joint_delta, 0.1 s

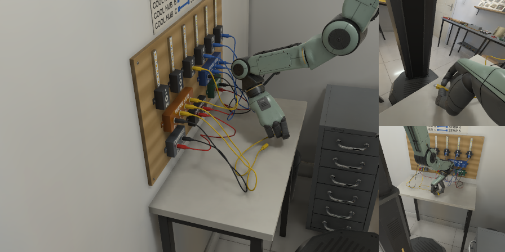R joints -9 13 56 13 -106 -127, 351 56 26, -19 -31 -93, -80 59 -4, 0, tips 23 44 127, 25 69 129, 8 54 75, -14 52 67. Torso joints 821. Base. Camera -223 1052 780, 61 -59 -53, -72 -69 -6

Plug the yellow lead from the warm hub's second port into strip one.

R500501498500501500500t501506497i501494496m500500501r500500499 B500500500
